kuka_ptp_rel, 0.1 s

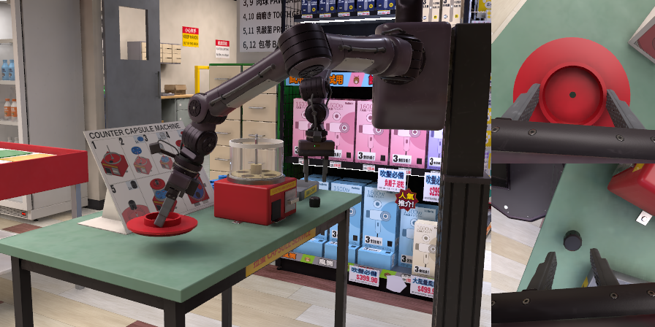R joints 101 39 -121 131 -66 -9 -107, 316 -138 94, 0 0 -100, 97 26 0, 46. L joints 96 56 -122 85 -45 -12 -46, 604 394 81, 41 12 -90, 28 -96 0, 88. Torso joints 720. Base. Camera 66 1577 420, 27 -95 -16, -96 -27 1

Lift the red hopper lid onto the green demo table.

L: PTP_REL {A1 -1.70, A2 -0.81, A3 -0.13, A4 -1.49, A5 1.50, A6 -0.06, A7 0.01}
L: GRIP(77.8)
